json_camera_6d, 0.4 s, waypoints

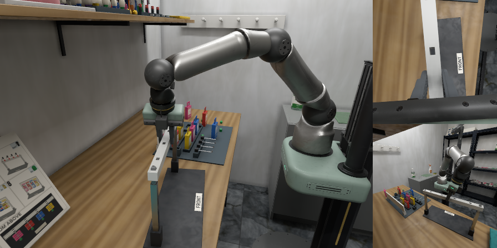R -61 47 749, 2 77 64, 100 4 -9, 23. Base. Camera 573, 1 -92 -38
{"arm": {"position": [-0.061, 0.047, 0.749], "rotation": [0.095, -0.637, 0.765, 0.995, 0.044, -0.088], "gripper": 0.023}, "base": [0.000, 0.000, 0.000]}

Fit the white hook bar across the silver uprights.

{"arm": {"position": [-0.062, 0.064, 0.756], "rotation": [0.103, -0.634, 0.767, 0.994, 0.050, -0.092], "gripper": 0.013}, "base": [0.000, 0.000, 0.000]}
